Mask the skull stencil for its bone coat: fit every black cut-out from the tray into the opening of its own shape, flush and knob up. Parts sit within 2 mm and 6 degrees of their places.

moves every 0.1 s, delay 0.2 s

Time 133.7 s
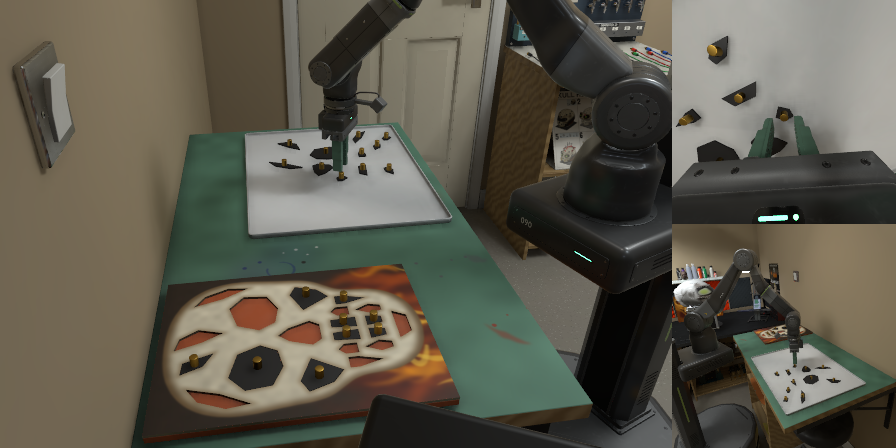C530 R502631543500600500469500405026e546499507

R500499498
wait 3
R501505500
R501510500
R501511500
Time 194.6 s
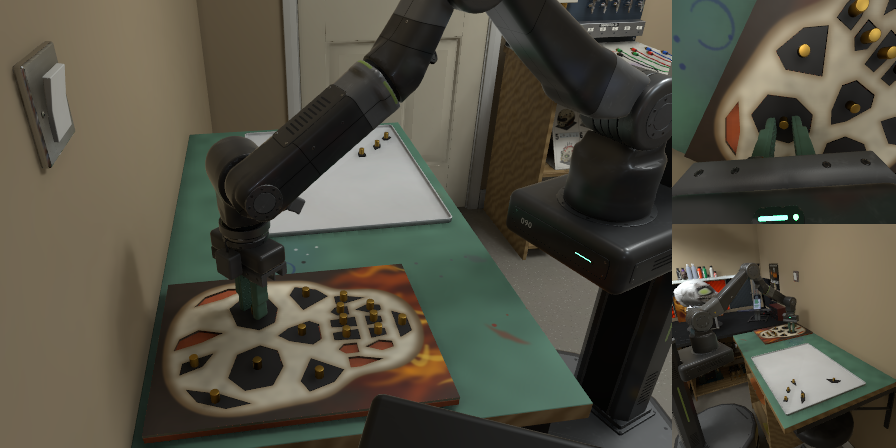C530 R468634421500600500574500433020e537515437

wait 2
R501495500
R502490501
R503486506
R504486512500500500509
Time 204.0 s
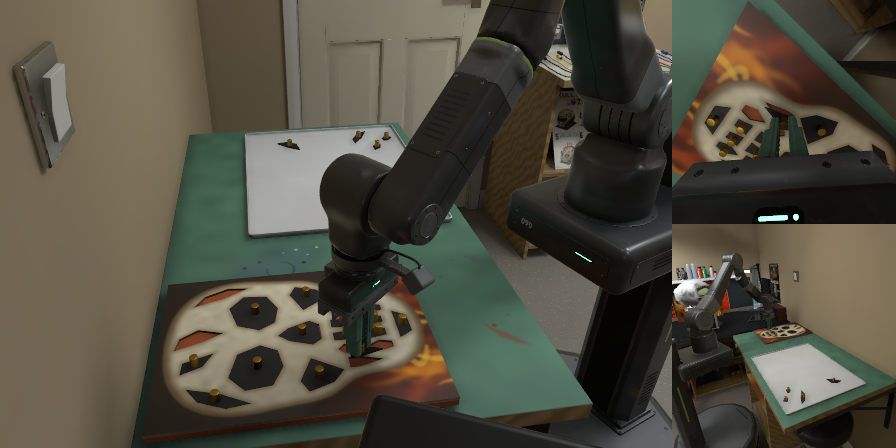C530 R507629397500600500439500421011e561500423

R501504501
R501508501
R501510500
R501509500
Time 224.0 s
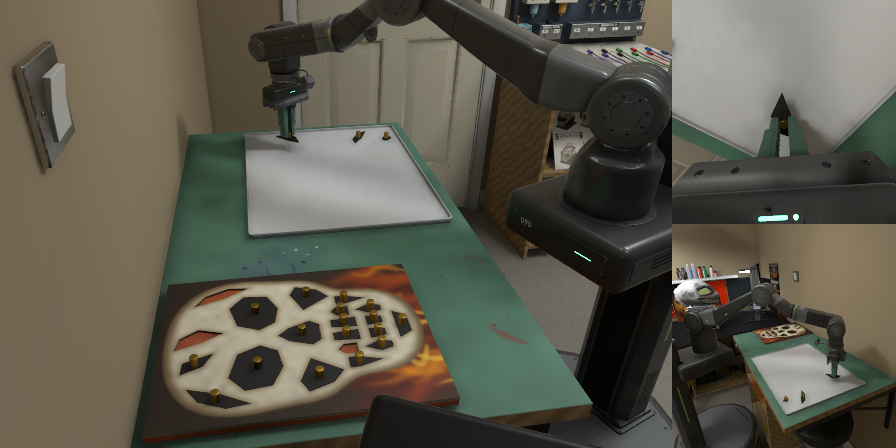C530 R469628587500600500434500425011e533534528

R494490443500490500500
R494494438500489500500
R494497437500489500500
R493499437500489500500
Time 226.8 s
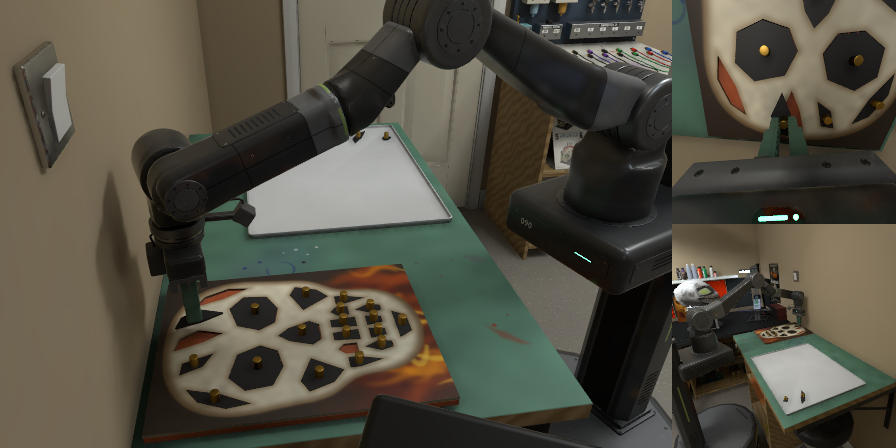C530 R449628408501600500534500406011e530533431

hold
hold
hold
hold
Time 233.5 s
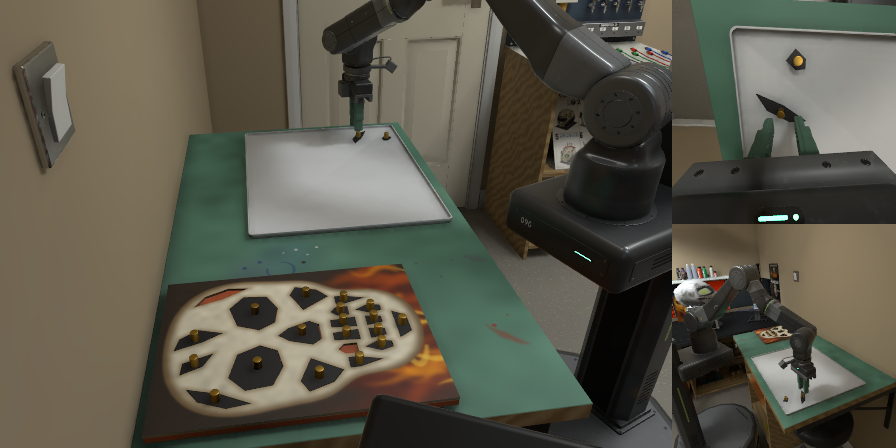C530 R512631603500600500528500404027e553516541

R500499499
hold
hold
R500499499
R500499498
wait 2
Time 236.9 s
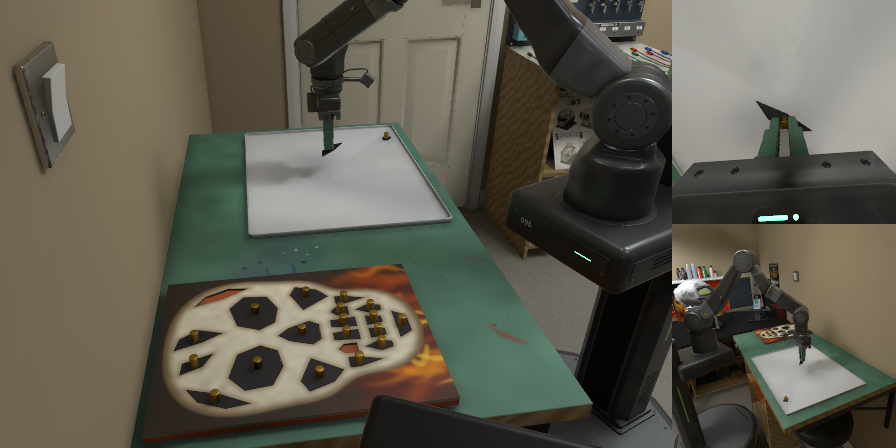C530 R493623546501600500506500400011e546500507

R478499436499508501500
R479499436499507500500
R478499436500507500500
R478499436500507500500
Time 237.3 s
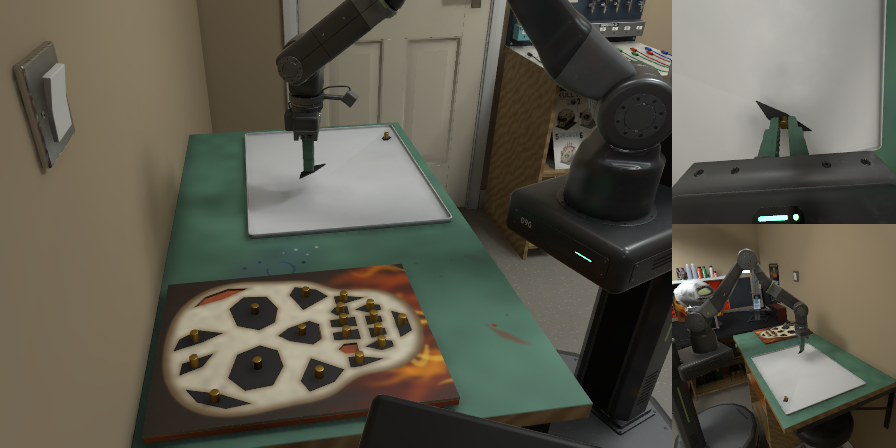C530 R481623515500600500493500400011e542499491

R478499436499507500500
R478499437499507501500
R478500437500507501500
R478499436500507500500
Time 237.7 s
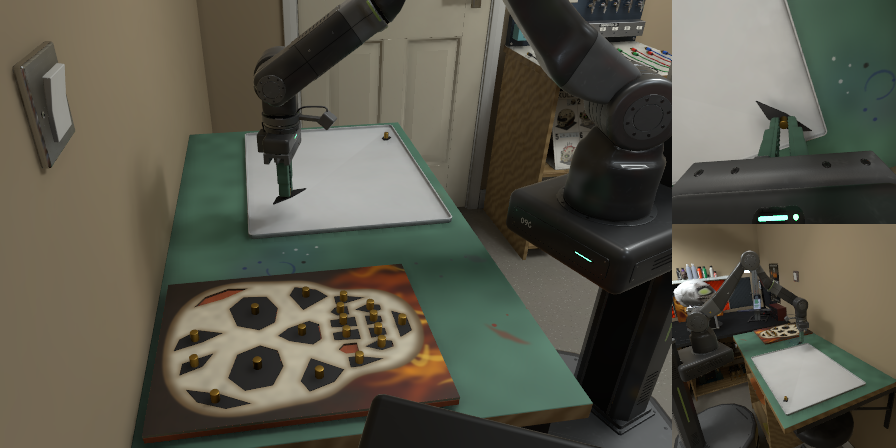C530 R473623490500600500483500401011e539501475

R478500436499507500500
R478502437499507501500
R478504438499507501500
R479506440500507500500
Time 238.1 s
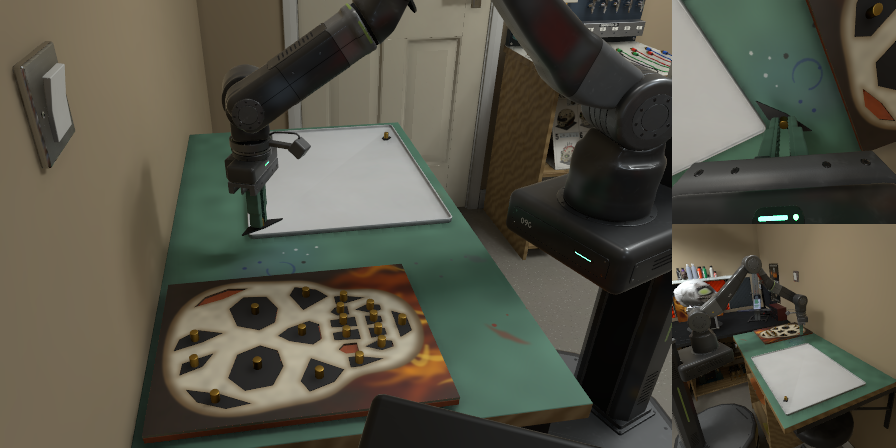C530 R463624462500600500472500404011e535507460

R481508444500506500500
R485508455499505501500
R490507467499504501500
R494505480
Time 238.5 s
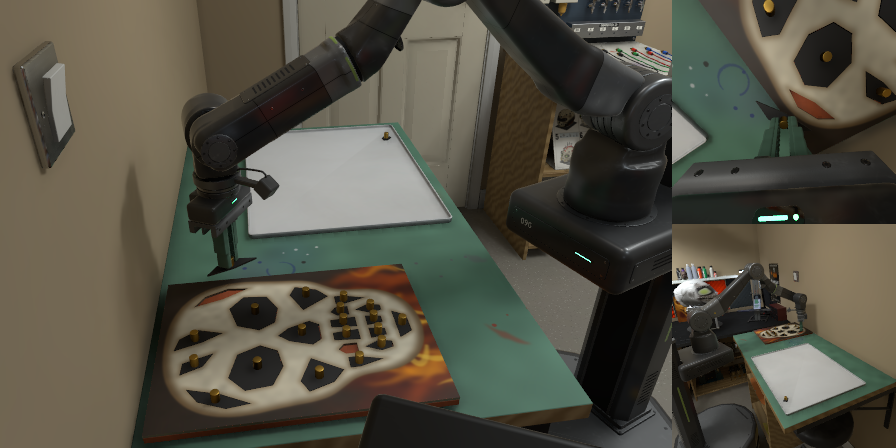C530 R455628438500600500464500407011e532518447

R497502490500501500500
hold
R500499499
hold
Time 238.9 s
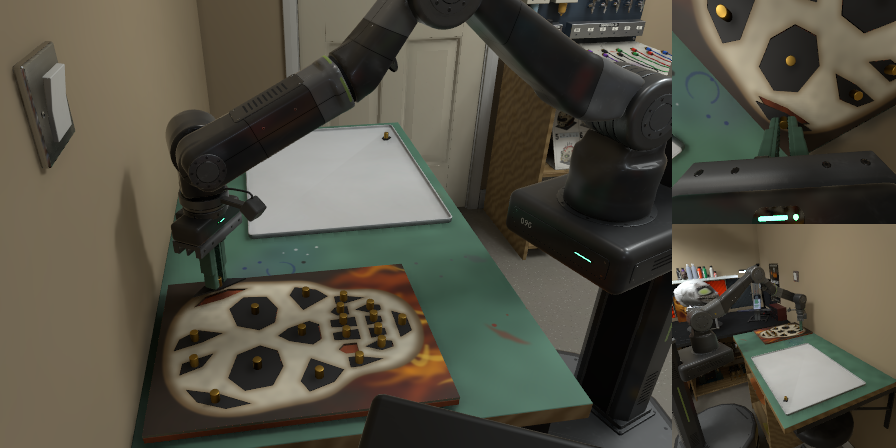C530 R453629432500600500461500408011e531521444

hold
hold
hold
R502499501
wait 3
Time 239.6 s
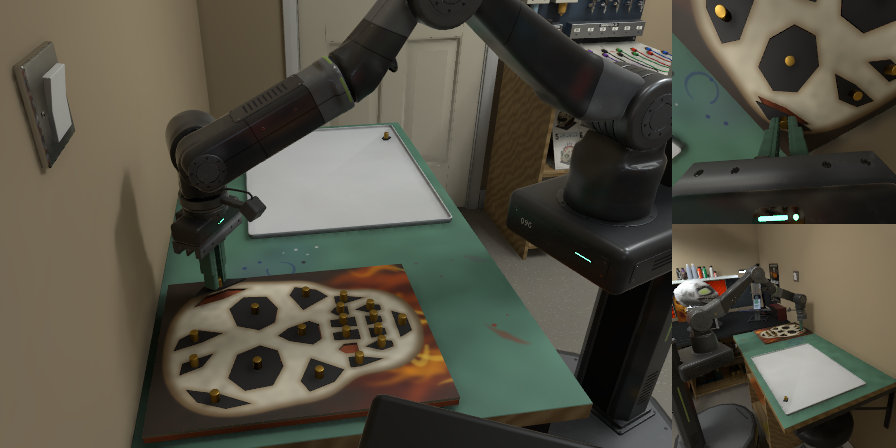C530 R453629433500600500461500408011e531521444

R501503500
R501508500
R501510500
R501508500
R502506500
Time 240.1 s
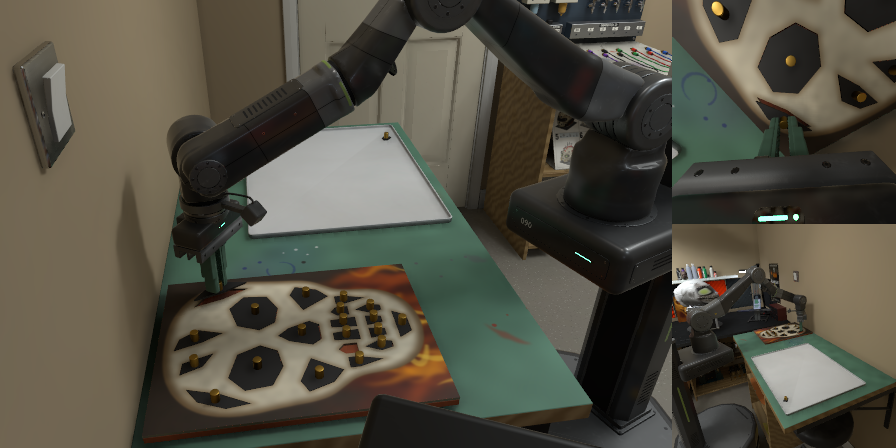C530 R453632433500600500461500408011e530523444

R501504500
R501502500
hold
hold
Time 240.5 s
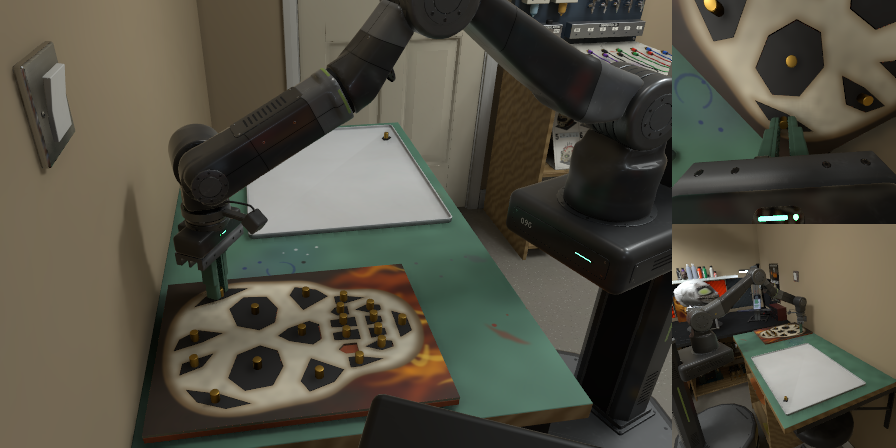C530 R453634433500600500461500408011e529524443

R501499500500500500510
R501499500500500500507
hold
hold
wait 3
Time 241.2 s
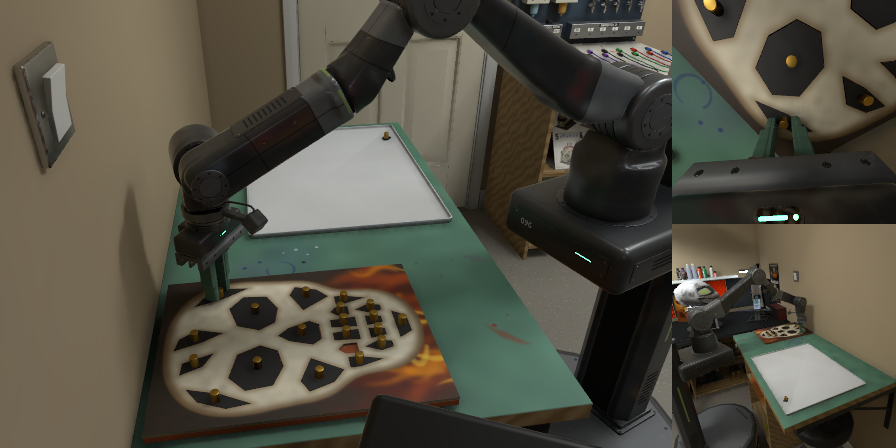C530 R453634433500600500461500408018e529524443

hold
R501495500
R501490501
R503486505
R506485511500499500509
R511485521
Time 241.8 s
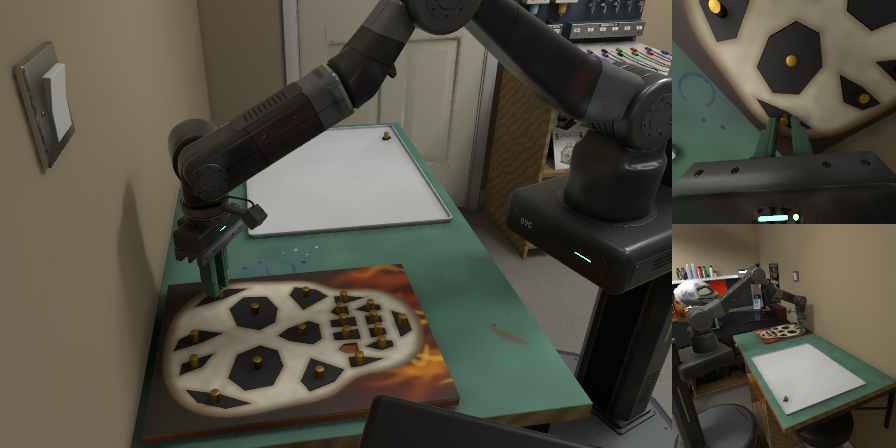C530 R453631433500600500461500408018e530522444

R516486531500498500500
R521489543500497500500
R525493551500497500500
R527496555500497500500
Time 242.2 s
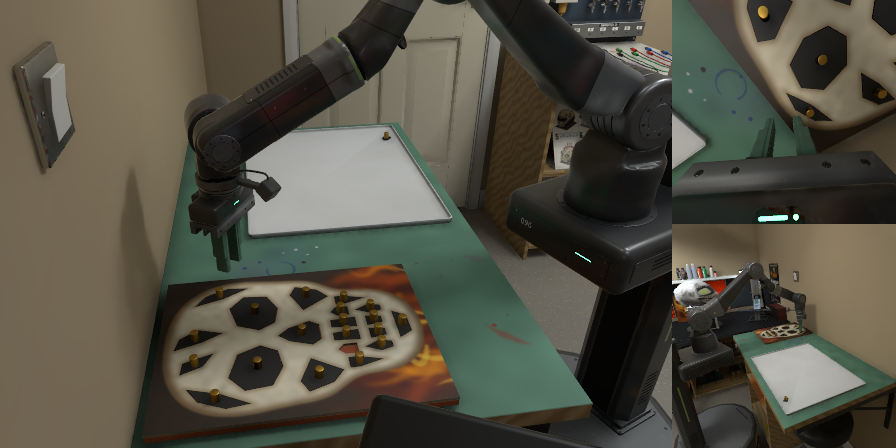C530 R459626447500600500465500407027e534512452

R528498556500496500500
R528499557501496500500
R528499557501496500500
R528499556500496500500
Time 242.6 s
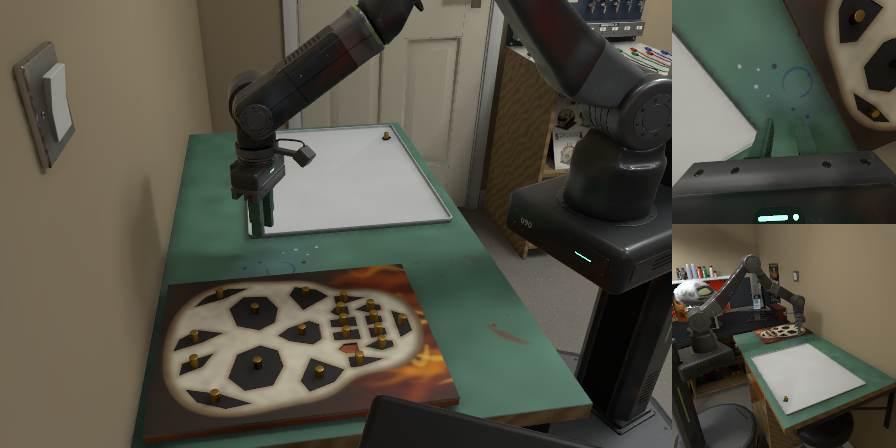C530 R471625471500600500470499405027e538503465

R528499556500496500500
R528499557501497499500
R528499557501497499500
R528499556501496500500
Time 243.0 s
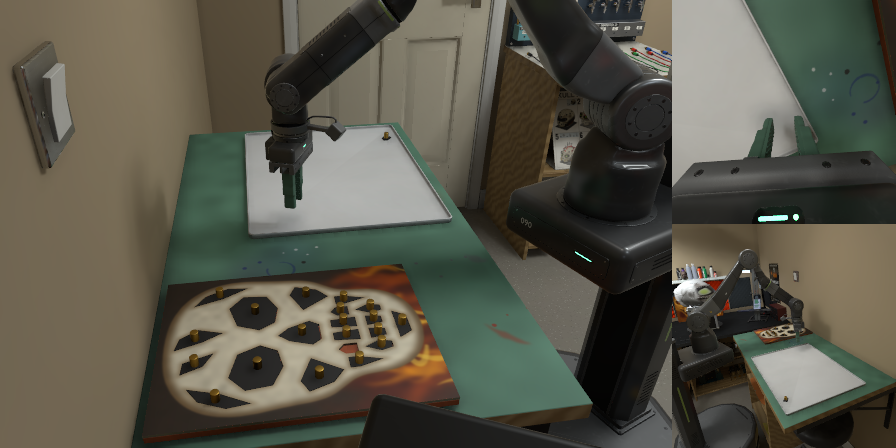C530 R482625496500600499475499403027e542498479

R528499556501496500500
R528499556500496500500
R528500556500496500500
R528499556501497500500
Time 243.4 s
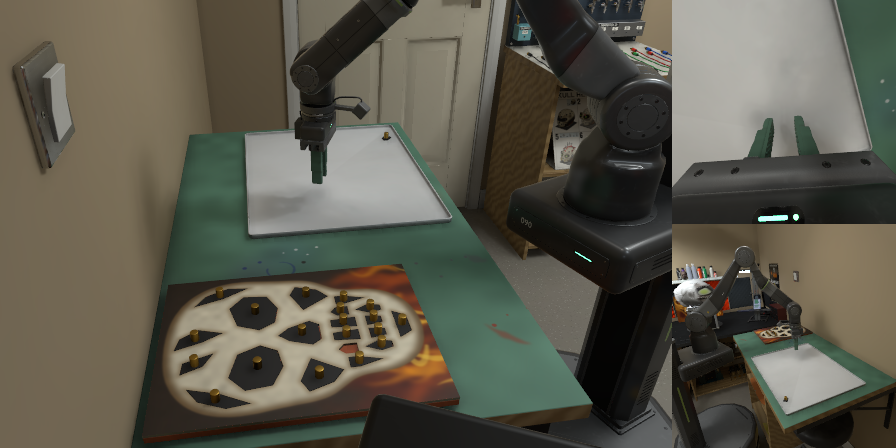C530 R494625521500600499481499402027e546495493

R528499556501497500500
R528499557501496500500
R528499557500496500500
R528499556500496500500
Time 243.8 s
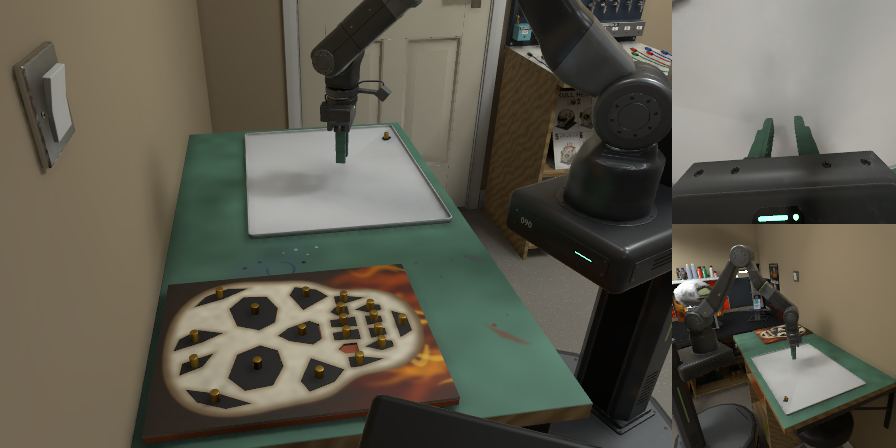C530 R505625547500600500487499401027e551495508

R528500556501496500500
R527502556501497499500
R527504556501497499500
R527507555501496500500
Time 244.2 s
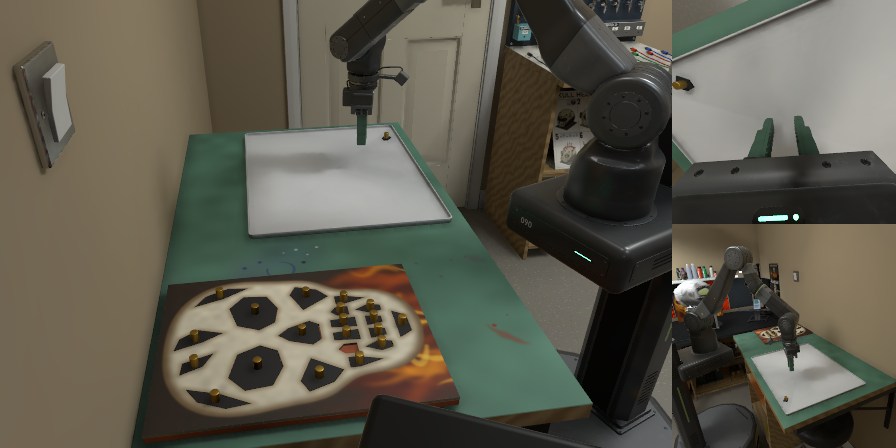C530 R517625572500600499492499400027e557498523

R526508552501496500500
R523509544500497500500
R518508535500498500500
R512505524
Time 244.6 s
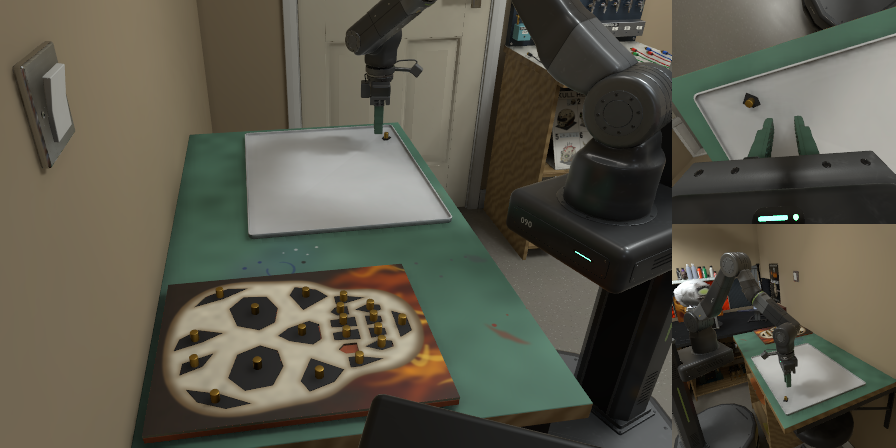C530 R528629594500600499498499400027e561505537

R507503514501499500500
R503501506
hold
R500499499
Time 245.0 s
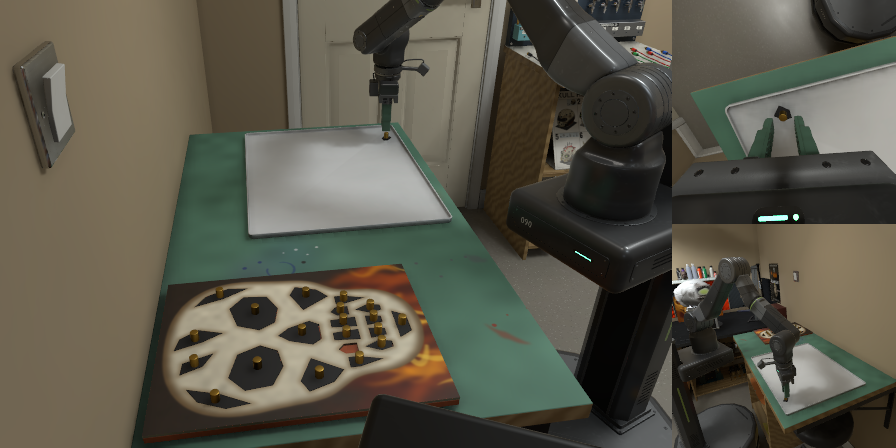C530 R531631602500600500499500400027e563509542

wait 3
R500499498
R499500498
hold
hold
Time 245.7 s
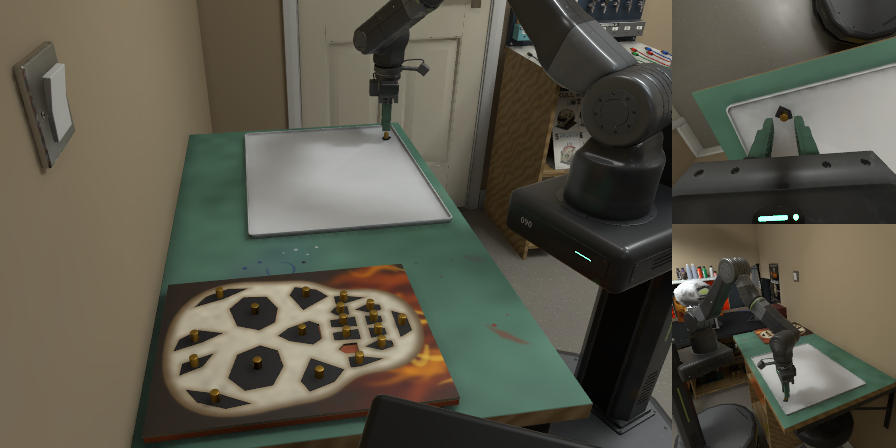C530 R531631602500600500499500400027e562508542

hold
R501504499
R501510499
R500512500
R500509500500500500473
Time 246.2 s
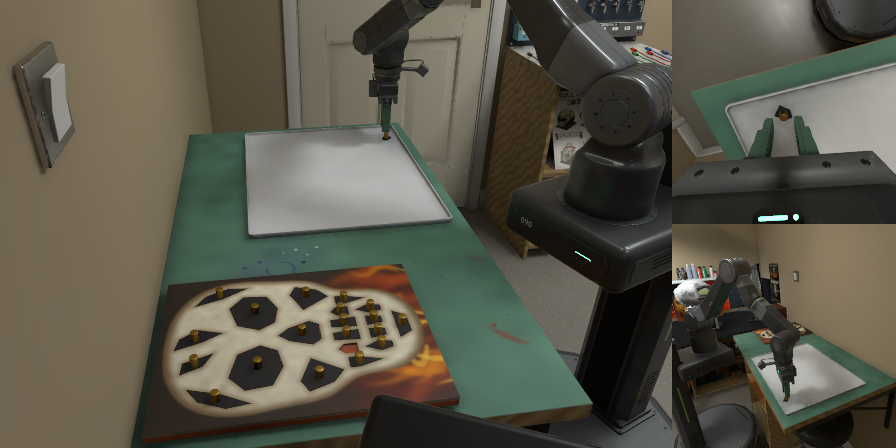C530 R531632602500600500499500400027e562510543

R500505499
R501503499
hold
hold
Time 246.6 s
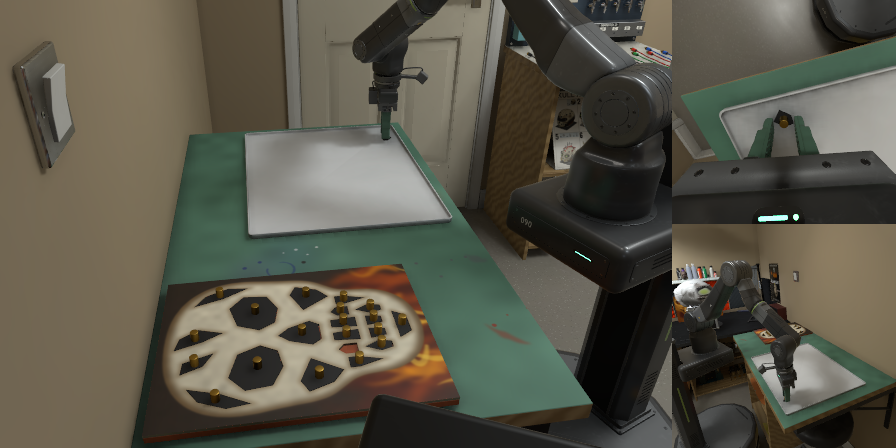C530 R531636602500600500499500400027e561512544

R500499499
hold
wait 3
R500493499
R500486498
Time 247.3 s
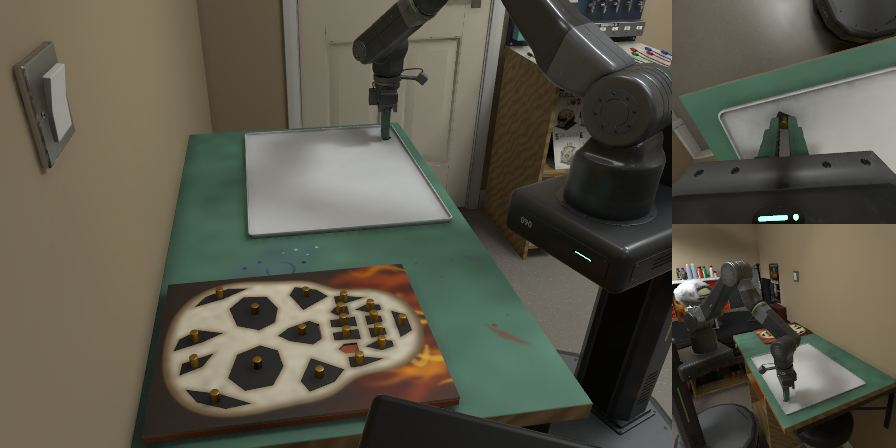C530 R531636602500600500499500400011e561512544

R500482494500501500500
R499481488500502500500
R497481476500503500500
R495482464500504500500
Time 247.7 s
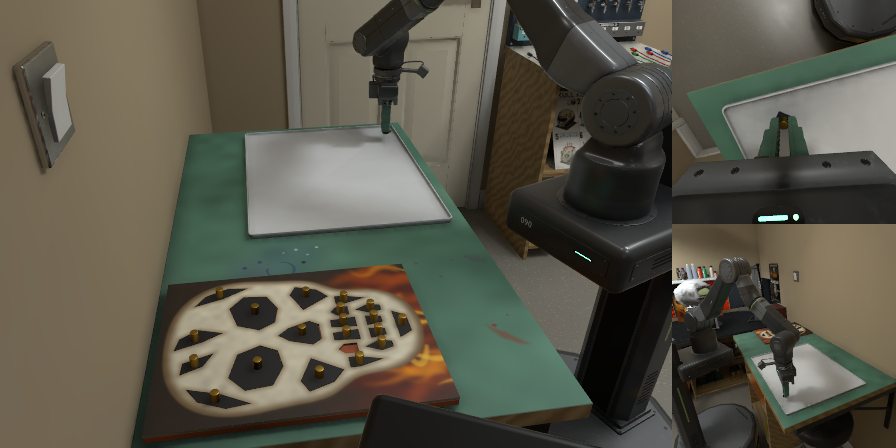C530 R531630599500600500498500400011e562507540

R493486451500506500500
R492491443500507500500
R491495438500508500500
R491498436499508500500
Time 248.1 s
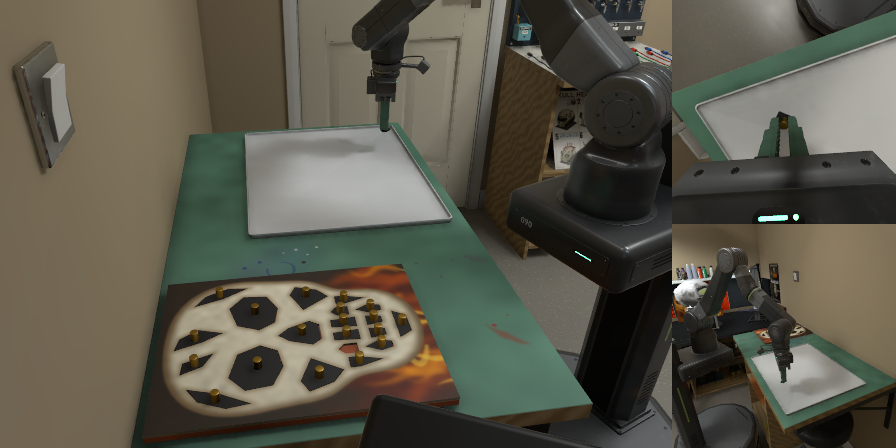C530 R528624580500600500489500401011e562496527

R491499436499508500500
R491499436500509500500
R491499435500509500500
R492500435499508500500
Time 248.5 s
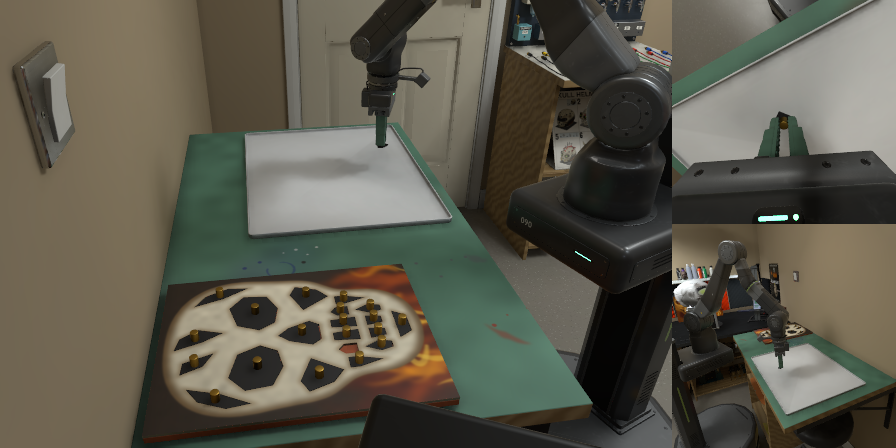C530 R524623552500600500476501403011e560489511

R492500436499508500500
R491499436499508500500
R491499436499508501500
R491500436499508501500
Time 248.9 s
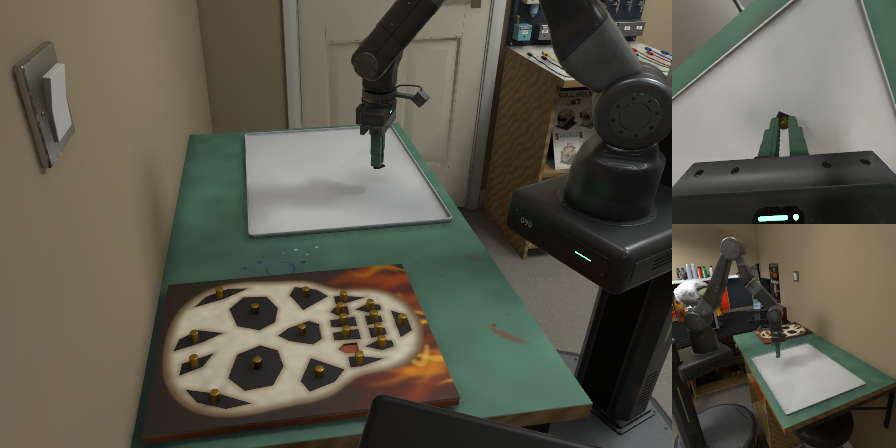C530 R520623524501600500464500407011e559485495

R491500436499508500500
R491499436499508500500
R491499436500508500500
R491499436500508500500
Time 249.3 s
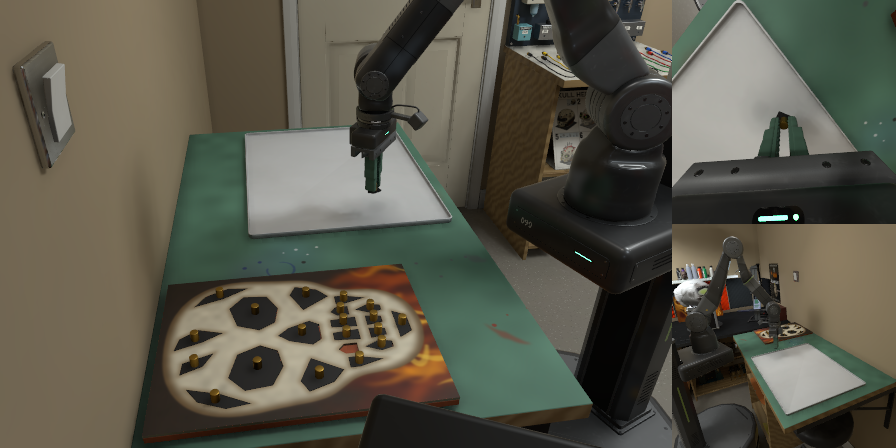C530 R516623496500600500453500412011e558484478

R491500435499508500500
R491500435499508500500
R490499436499508500500
R490499436499508501500
